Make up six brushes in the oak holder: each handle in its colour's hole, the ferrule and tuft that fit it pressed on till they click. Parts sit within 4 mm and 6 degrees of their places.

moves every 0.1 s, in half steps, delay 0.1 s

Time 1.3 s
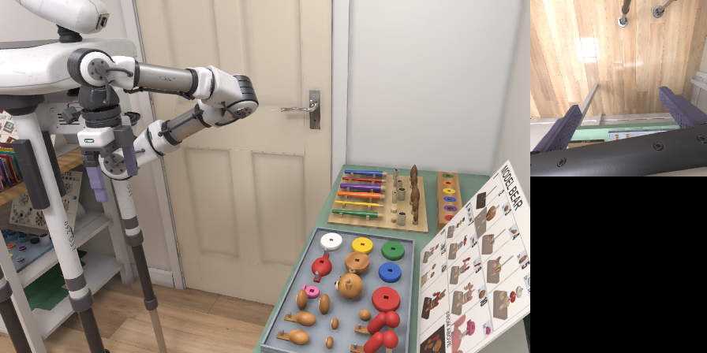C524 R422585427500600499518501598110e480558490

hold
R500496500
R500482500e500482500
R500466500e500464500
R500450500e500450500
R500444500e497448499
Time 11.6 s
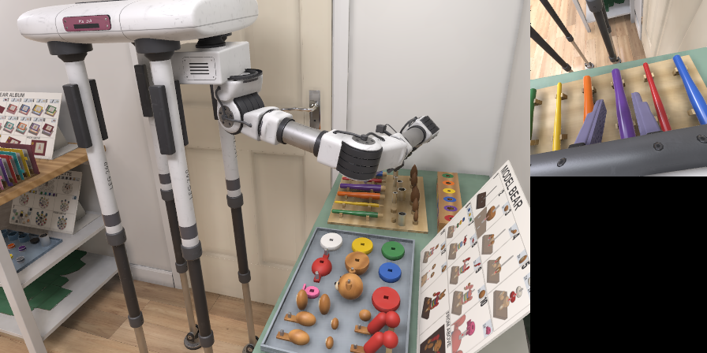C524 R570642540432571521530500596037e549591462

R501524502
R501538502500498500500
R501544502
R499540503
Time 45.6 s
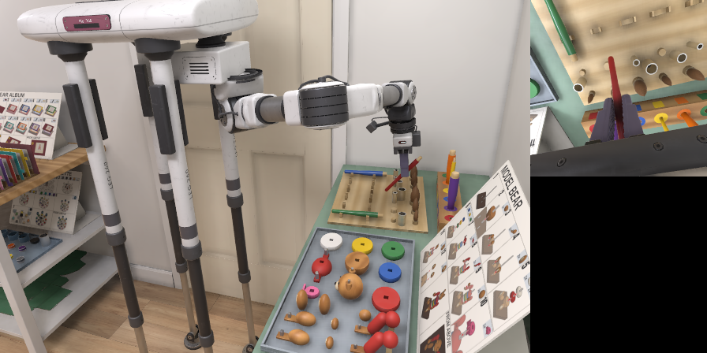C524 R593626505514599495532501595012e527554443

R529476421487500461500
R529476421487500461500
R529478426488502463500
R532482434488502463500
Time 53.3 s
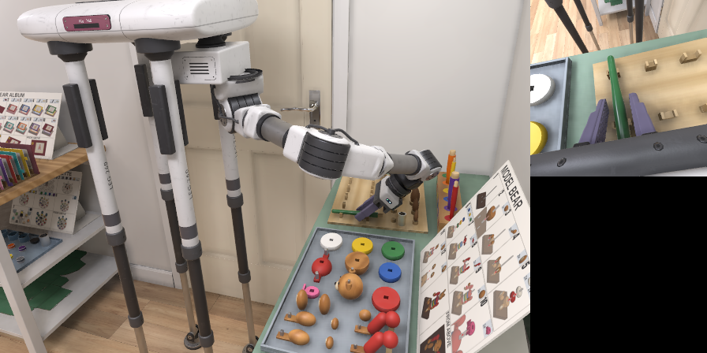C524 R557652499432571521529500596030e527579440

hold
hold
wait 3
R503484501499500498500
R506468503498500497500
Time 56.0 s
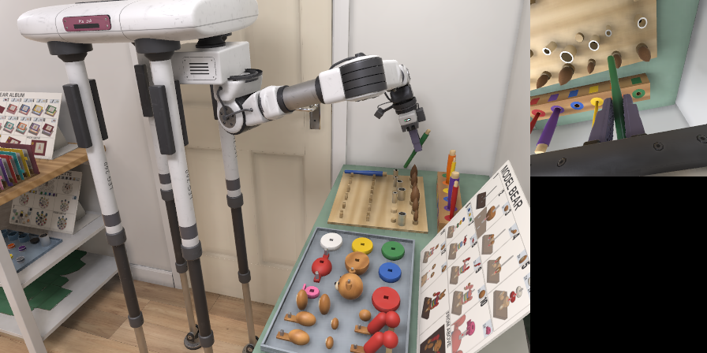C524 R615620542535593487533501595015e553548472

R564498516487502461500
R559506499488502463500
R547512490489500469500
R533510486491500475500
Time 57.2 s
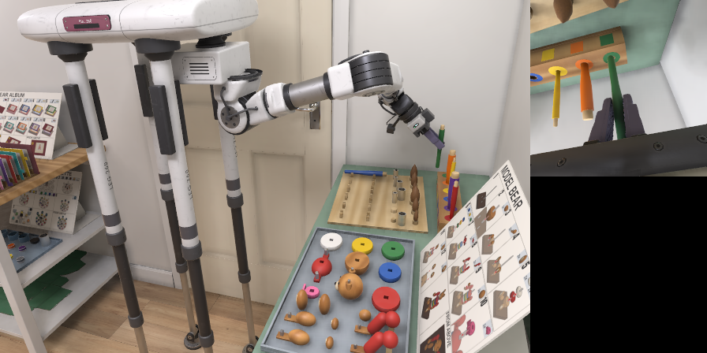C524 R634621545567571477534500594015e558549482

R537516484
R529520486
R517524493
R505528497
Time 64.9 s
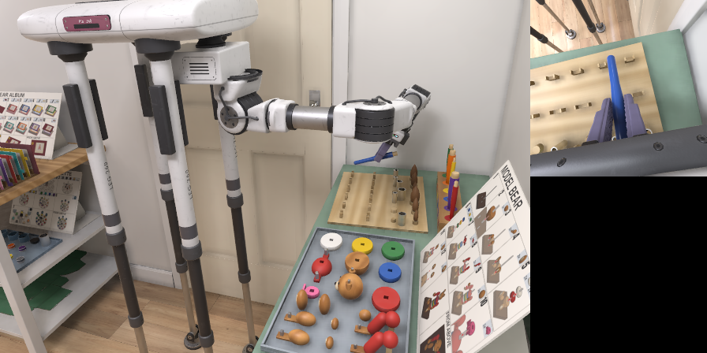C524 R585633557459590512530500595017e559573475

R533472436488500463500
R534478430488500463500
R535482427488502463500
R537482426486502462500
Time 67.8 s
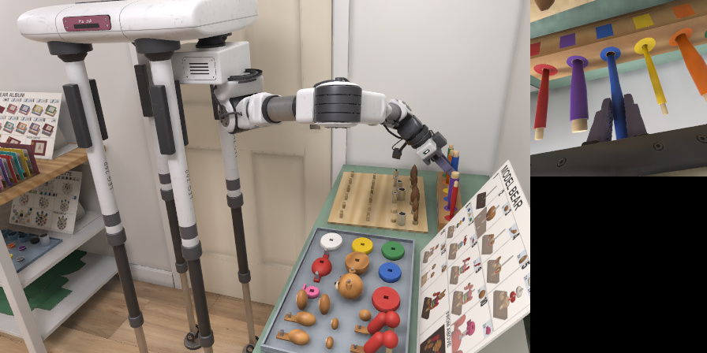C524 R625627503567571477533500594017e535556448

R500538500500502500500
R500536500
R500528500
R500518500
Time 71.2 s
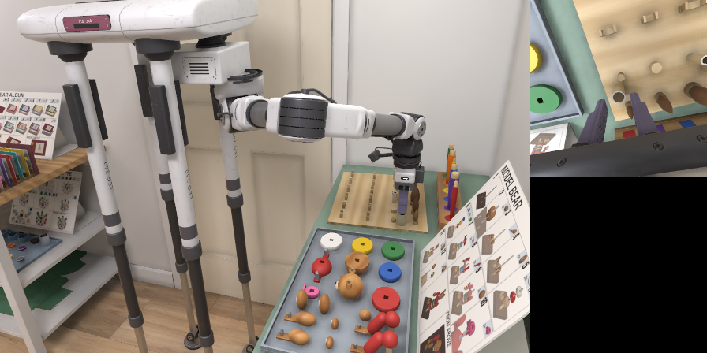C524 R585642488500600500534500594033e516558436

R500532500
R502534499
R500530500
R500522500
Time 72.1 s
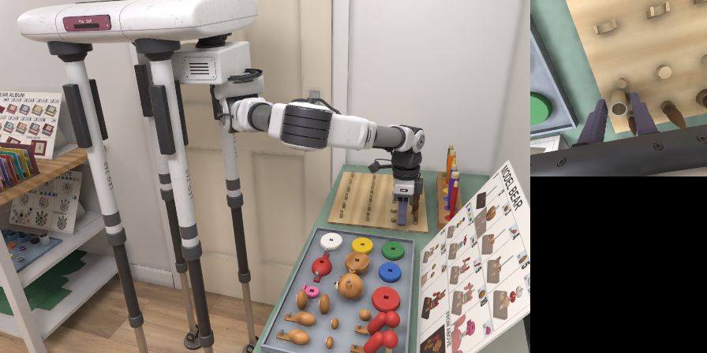C524 R585651487500600500534500594033e517562436

hold
hold
hold
hold
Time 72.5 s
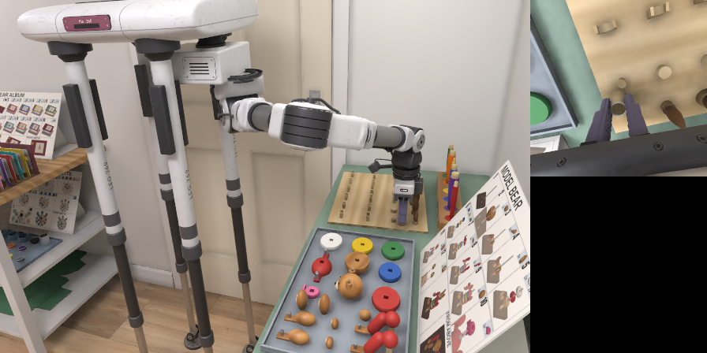C524 R585651487500600500534500594020e517562436

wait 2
R501486502
R502468503
R509446511
R519434521
R535424538
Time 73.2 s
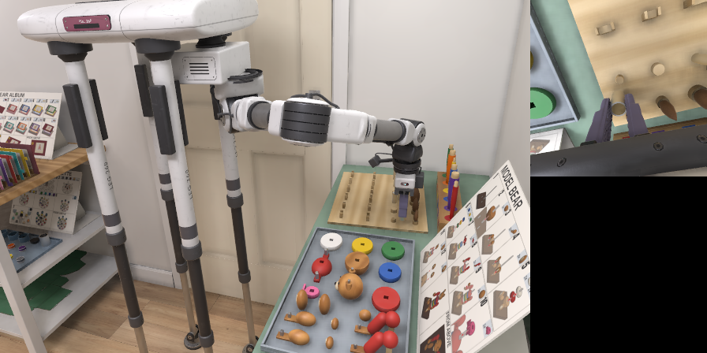C524 R586645488500600500534500594020e517559436

R545422551
R551424558
R555430561
R561440567
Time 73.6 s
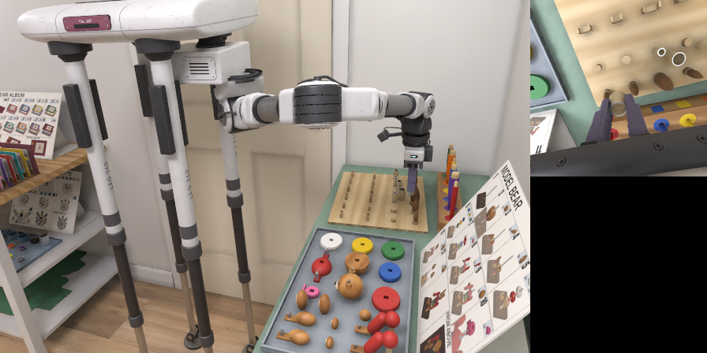C524 R594630497500600500534500594020e525553442

R565450571
R568458576
R571462577500500500500
R571462577
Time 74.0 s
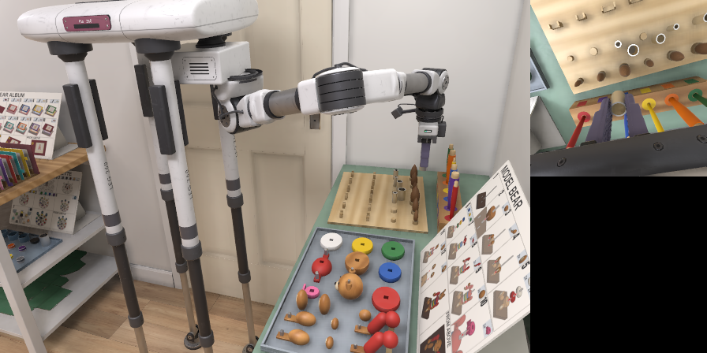C524 R607619511500600500534500594020e539550453

R570462575
R571466568
R570472555
R565486530
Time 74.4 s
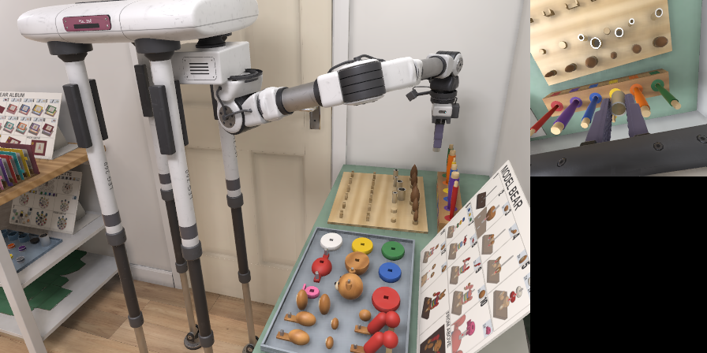C524 R621611526500600500534500594020e552549469

R556498510
R537508497
R520512495
hold
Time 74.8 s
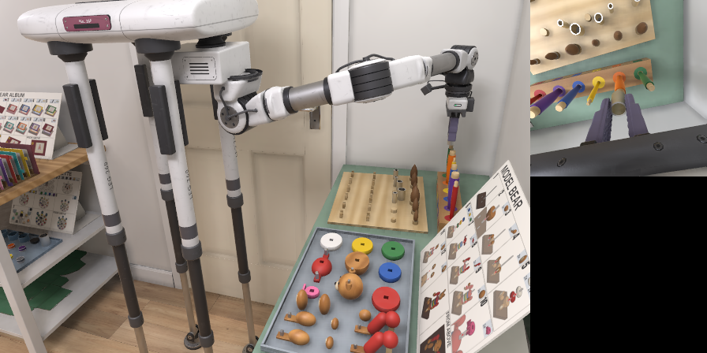C524 R632610530500600500534500594020e558551479

hold
R500500500
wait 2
R502506499
R503512498
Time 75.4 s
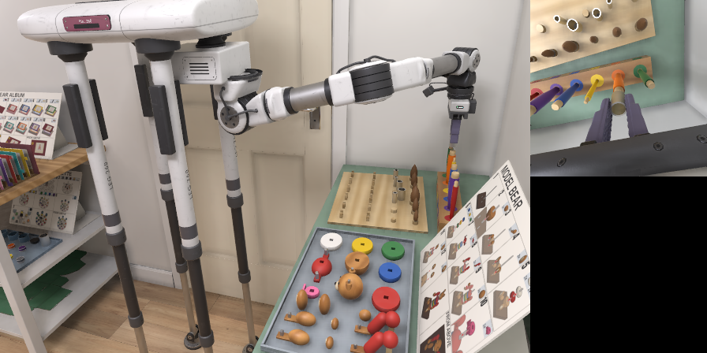C524 R633611530500600500534500594020e558552480

R504518500
R503520501
R501522502
R500522500
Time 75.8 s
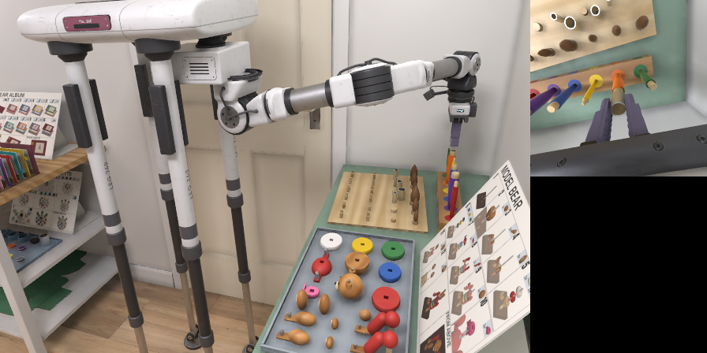C524 R634614530500600500534500594020e559554480

R500522500
R500518500
R500512500
hold
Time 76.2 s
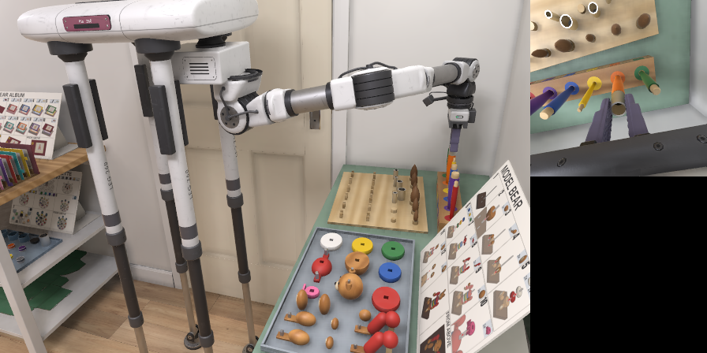C524 R634618530500600500534500594020e559556479

R500506500
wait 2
R500504500
R500500500501500502515
R500500500501500502513
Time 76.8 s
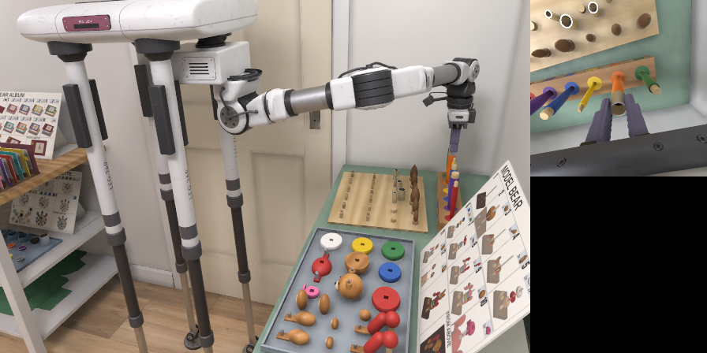C524 R634618530500600500534500594020e559556479

hold
hold
R498498501
R487494505
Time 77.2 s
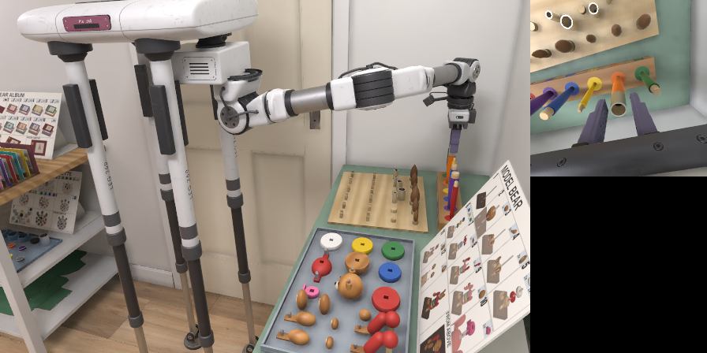C524 R634618530500600500534500594033e559556480

R472490511
R455494523
R446506535500500500496
R442528549
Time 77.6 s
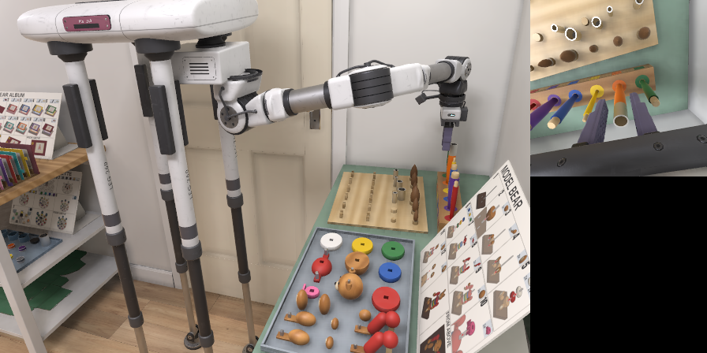C524 R628617533500600500534500594033e558554477

R443544558
R442556565500500500506
R443560566
R443560566
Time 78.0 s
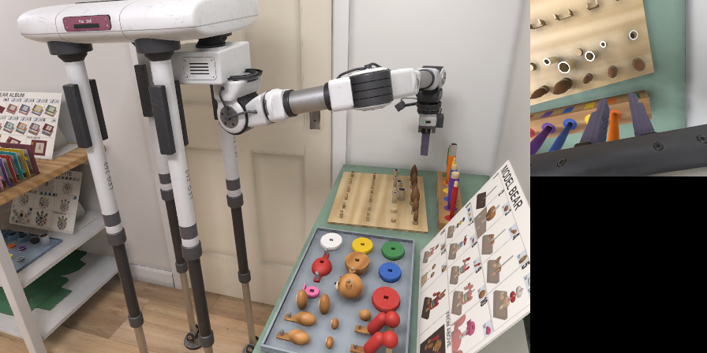C524 R616626544500600500534500594029e558555476

R444558564
R448556562
R456552552501502502500
R468542537
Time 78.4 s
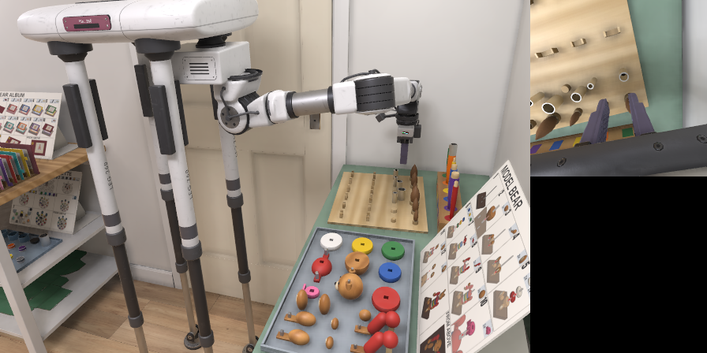C524 R605638557500600500534500594029e561559480

R480530521
R492514509
hold
hold
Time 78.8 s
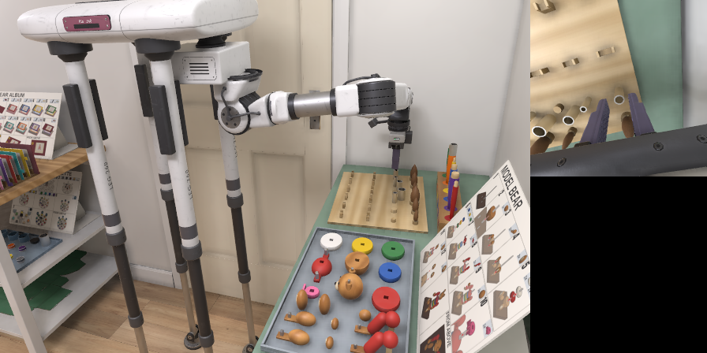C524 R602643561500600500535500594029e562562483

R500500500
hold
R502506499
R503514498
R503524498
R504532500
R503532501
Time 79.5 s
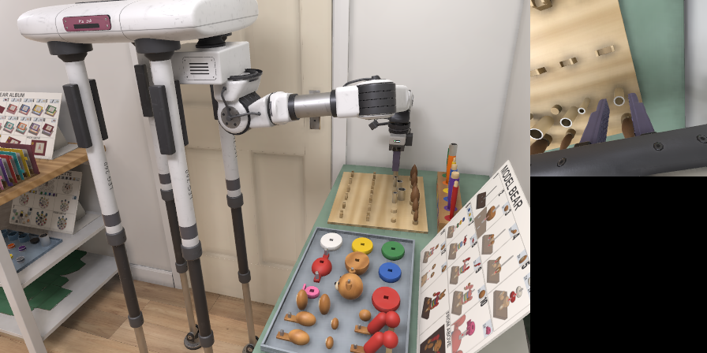C524 R602645561500600500535500594029e563564483

R502524499
R500514500
R500506500
hold
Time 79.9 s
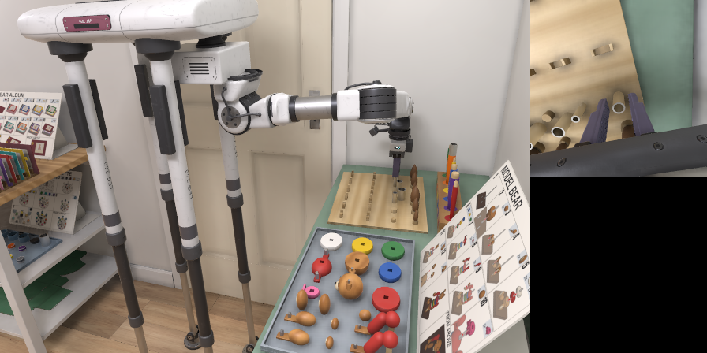C524 R603650561500600500535500594029e563566484

hold
R500500500500500500471
hold
hold
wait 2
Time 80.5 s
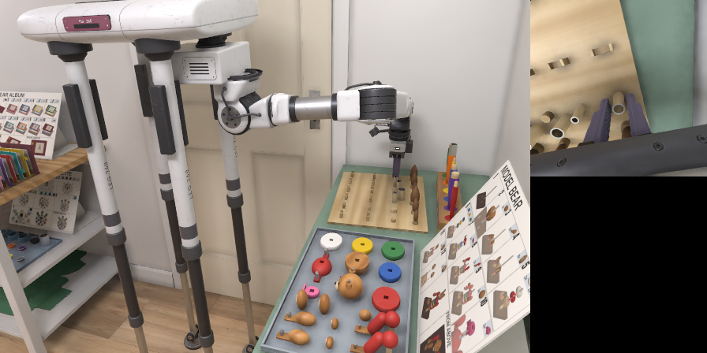C524 R603651561500600500535500594016e563566484

hold
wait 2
R500484500
R502466499
R509442495
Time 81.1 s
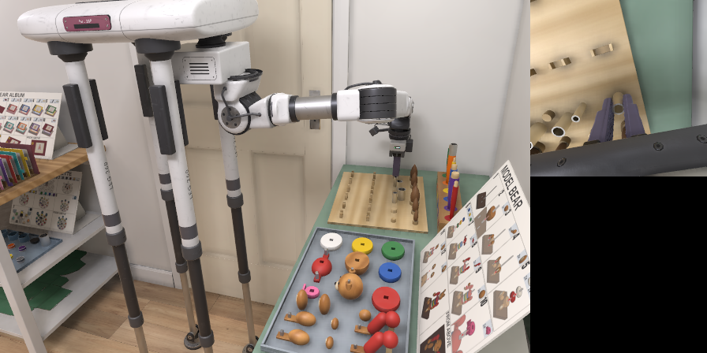C524 R603649561500600500535500594015e563566484

R517428490
R530412483
R540408477
R552410470
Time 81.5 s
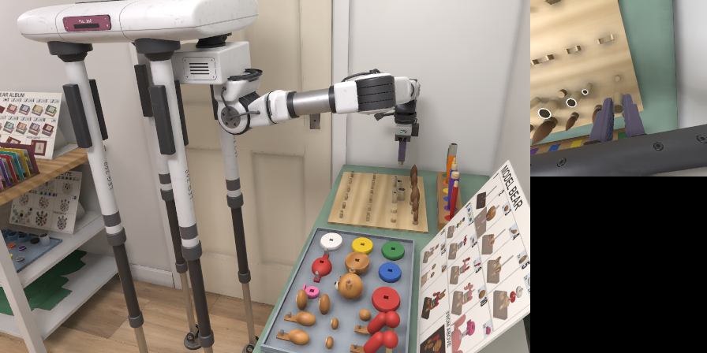C524 R607634558500600500535500594015e562559483

R562418467
R571426462
R576434459
R579444457
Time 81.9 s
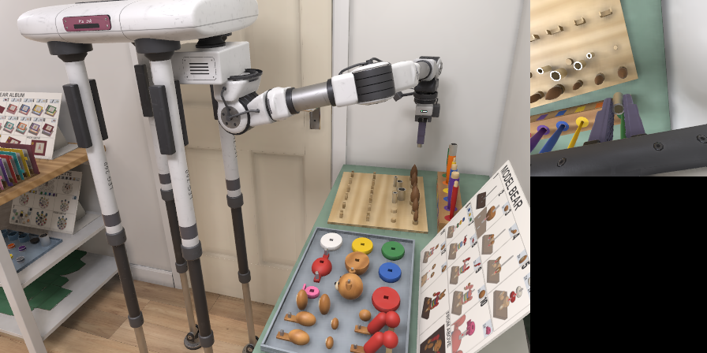C524 R620617552499600500535500594015e561554483

R579454460
R571472467
R559492474
R540508485
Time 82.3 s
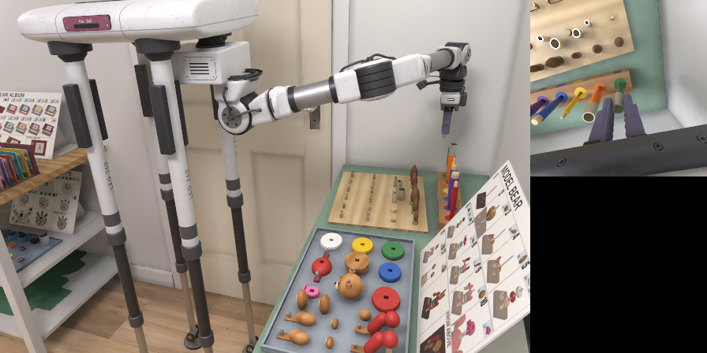C524 R635609544499600500535500594015e563553489

R521512493
R508508498
hold
hold
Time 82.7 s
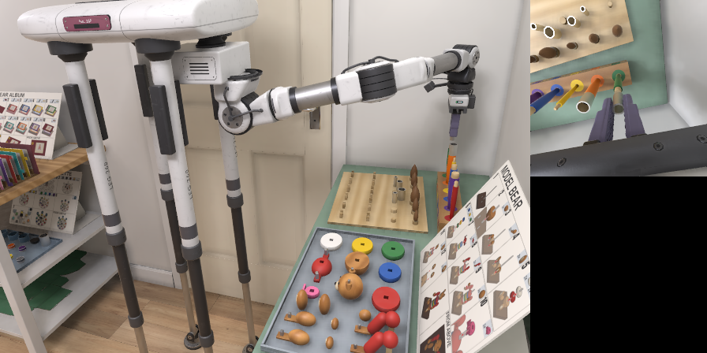C524 R639611543500600500535500594015e564555492

hold
R500506500
R497512499
R497518499
R498520501
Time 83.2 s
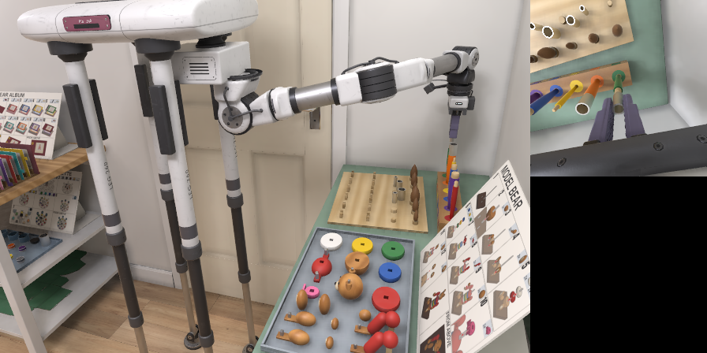C524 R638612543500600500535500594015e564555492

R500522500
R502522499
R502522499
R503518501
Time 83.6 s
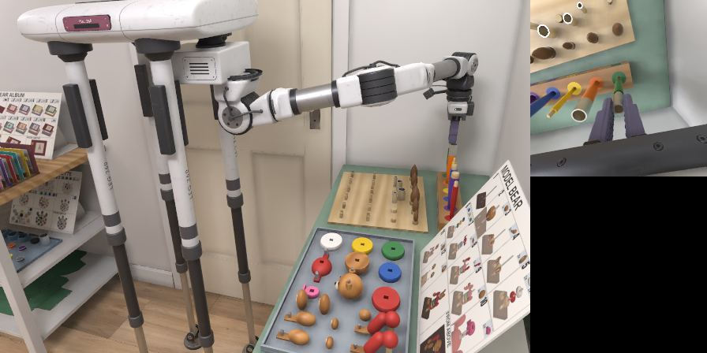C524 R638617542500600500535500594015e564557492

hold
R500506500
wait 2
R500502500
R500500500500500500515
R500500500500500500513
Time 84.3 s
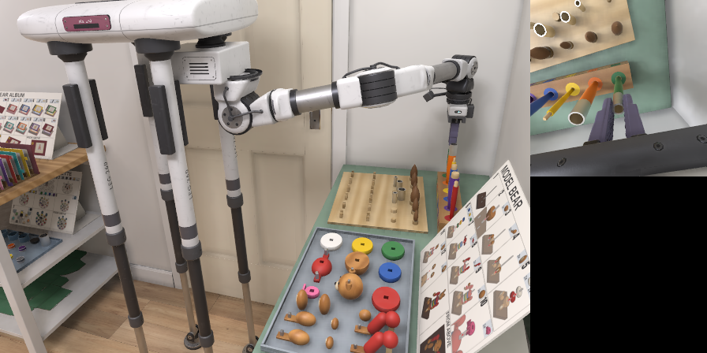C524 R639618543500600500535500594015e565558492

hold
hold
R498498501
R484494504
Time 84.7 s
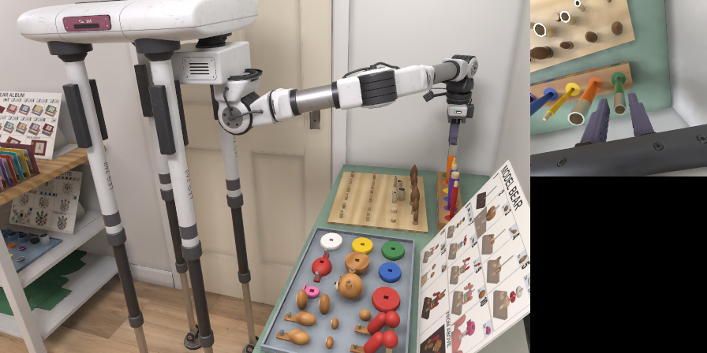C524 R639618543500600500535500594028e564558492

R468490509
R448498509500504500500
R431514504500508500503e476482449
R419540495500514500500
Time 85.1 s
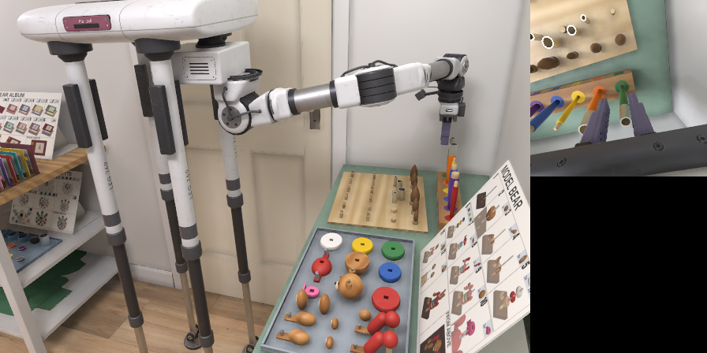C524 R631617544500600500536500593028e563556487

R411560486501518502500
R410572480501520502500
R412574479501520502500
R417570480500518500500
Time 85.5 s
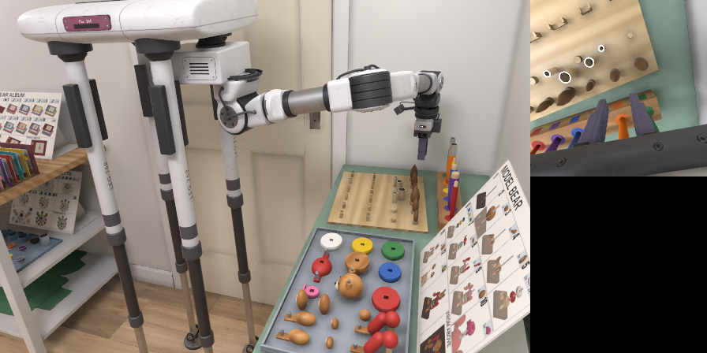C524 R614629541500600500547500588031e557556475

R427566484501518502500
R446552489501514502500
R468536493501508502500
R486518496500504500500
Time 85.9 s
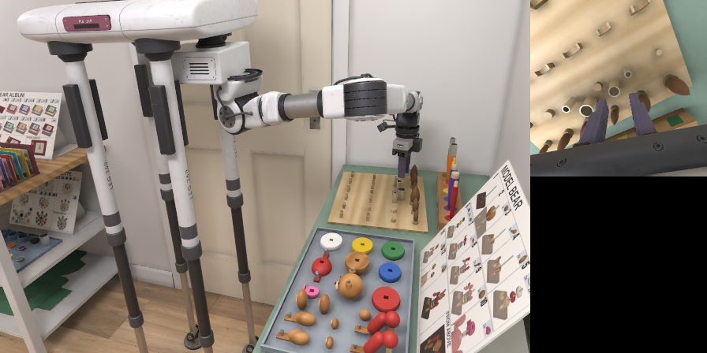C524 R601641538500600500557500582031e552558466

hold
hold
hold
R498510501
R498520504
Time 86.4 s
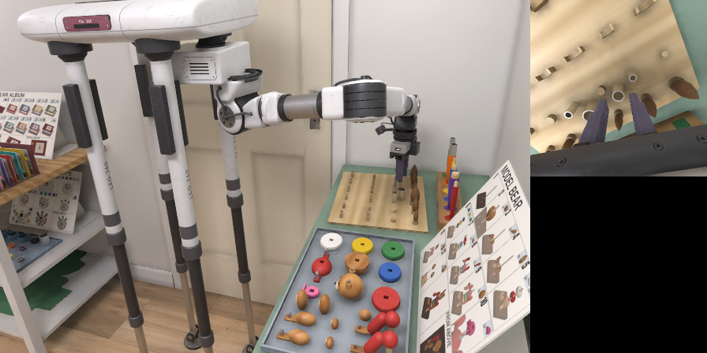C524 R600643538500600500558500582031e552559465

R496530505
R498532504
R498528501
R500518500
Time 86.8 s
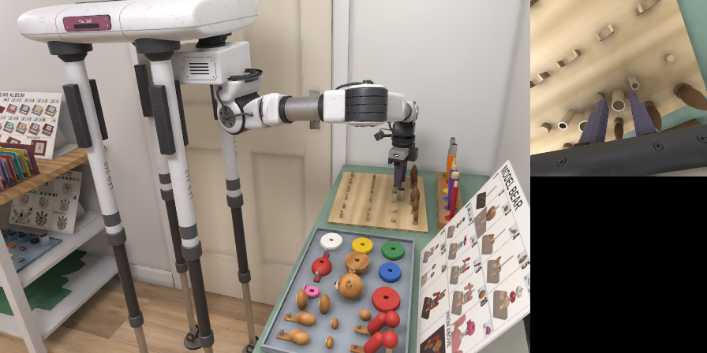C524 R599649539500600500558500582031e553562466

R500510500
hold
hold
R502500499500500500469
hold
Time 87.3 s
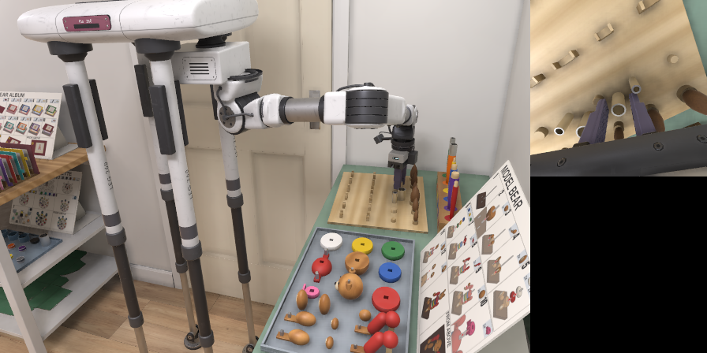C524 R599651539500600500558500582031e553563466

hold
hold
hold
hold
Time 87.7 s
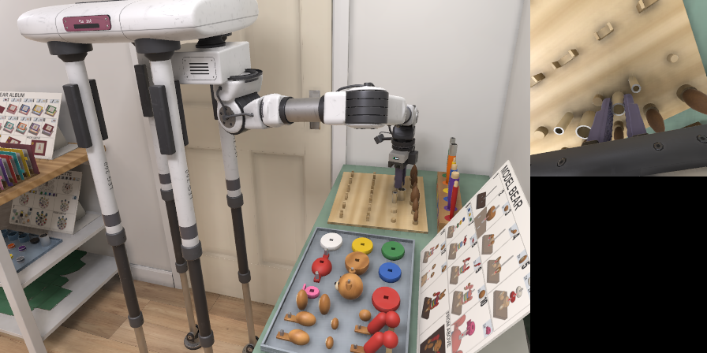C524 R599651538500600500558500582017e553563466

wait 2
R499484498
R501464497
R505440488500496500500
R511424478500494500500
R519412464500490500500
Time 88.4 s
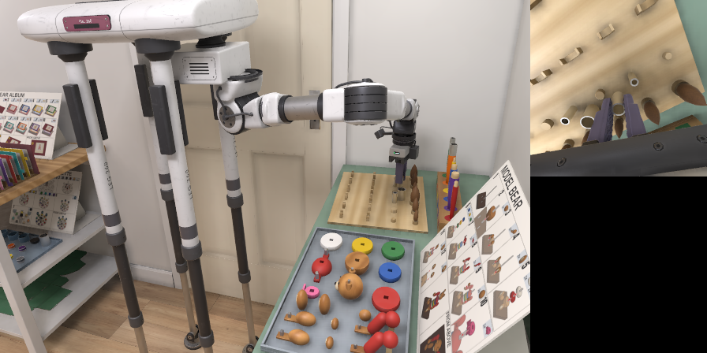C524 R599644538500600500557500582017e552560465

R526406453500488500500
R533410440498486501500
R538418433498486501500
R543428423500486500500
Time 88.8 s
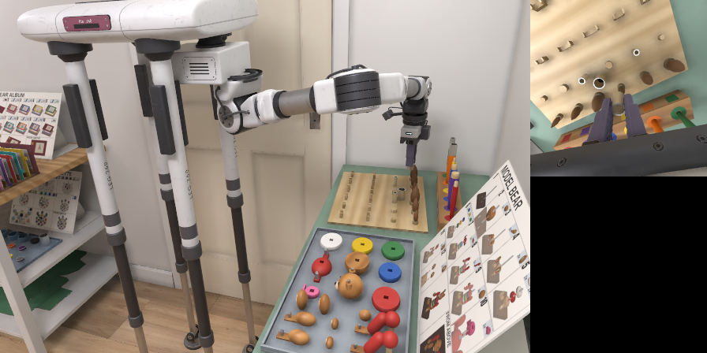C524 R604626529500600500550500586017e547552461

R548436418500486500500
R551446416500486500500
R553454424499486498500
R553472440499488498500
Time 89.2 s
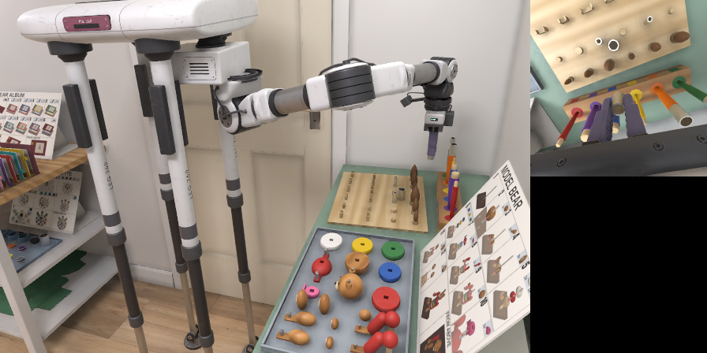C524 R613613513500600501542500591017e543549458

R550490458497490499500
R537506479498494501500
R522510490
hold
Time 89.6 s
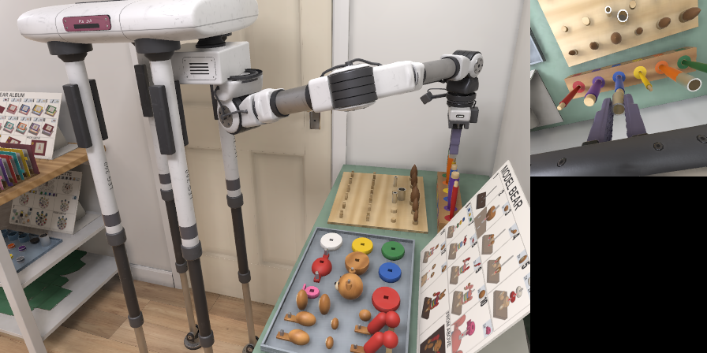C524 R623610504500600500535500594017e545550459

R502502499
hold
R501502502500498500500
hold
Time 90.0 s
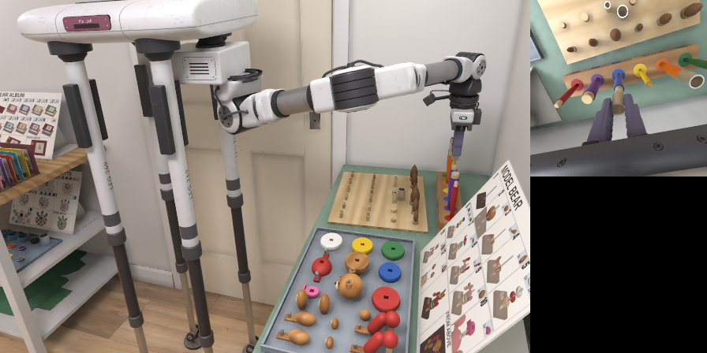C524 R624610503500600500535500594017e545551460

R500500500
hold
hold
R500506500
R500512500
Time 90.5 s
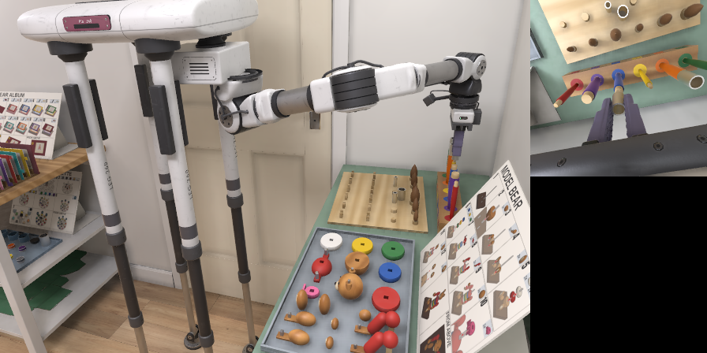C524 R624611503500600500534500594017e545551460

R500518500
R500518500
R500518500
R501516502
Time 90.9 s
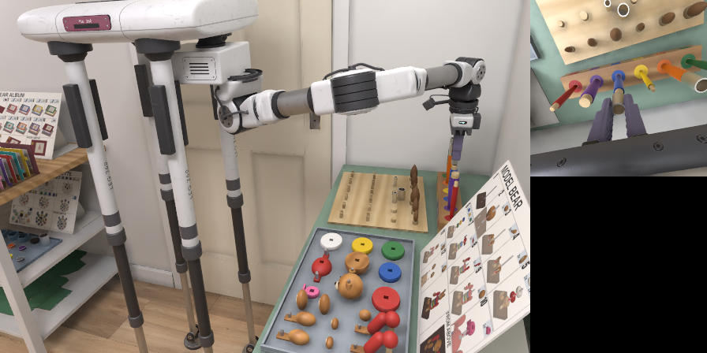C524 R624614503499600500534500594017e546552460

R501518502
R500520500
R500518500
R500514500
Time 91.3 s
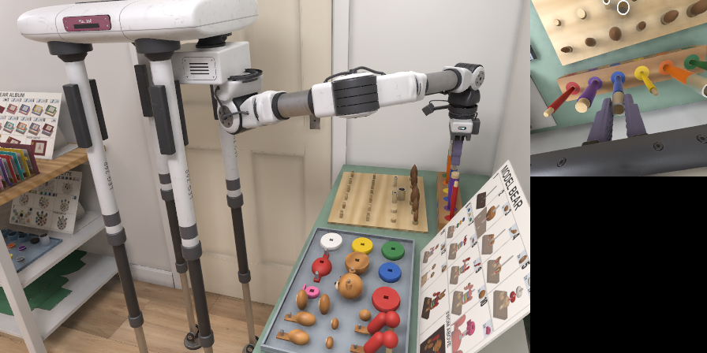C524 R624618503500600500534500594017e546554459

R500510500
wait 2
R500504500
R500500500500500500515
R500500500500500500514
